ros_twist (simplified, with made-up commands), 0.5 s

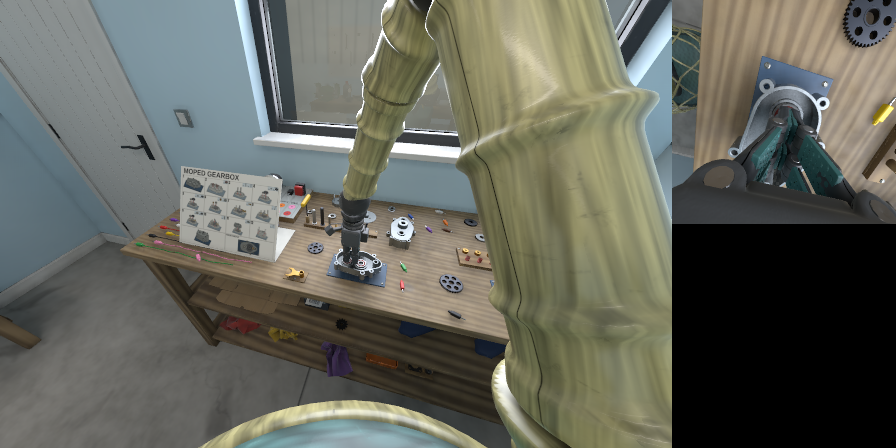R 653 -128 56, 1 0 -100, 93 -37 1, 0. Base. Camera 133 -10 619, 78 -10 -62, -13 -99 0

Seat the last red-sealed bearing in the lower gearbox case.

twist: {linear: {x: 0.007, y: 0.002, z: 0.054}, angular: {x: 0.00, y: 0.00, z: 0.00}}
gripper: {position: 0.000}
cmd_vel: {linear: {x: 0.000, y: 0.000}, angular: {z: 0.000}}
